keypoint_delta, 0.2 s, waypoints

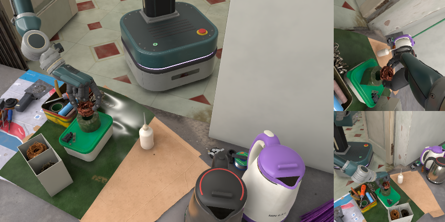R -260 628 599, 7 91 -42, 100 -9 -4, 45, tips 15 18 125, 24 79 125, 6 77 125, -10 43 56, -22 42 51. Camera 785, -1 74 67, 100 1 0

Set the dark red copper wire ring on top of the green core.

R498511500513499500485502500t500514497i499494499m500493498r500500500l501498501
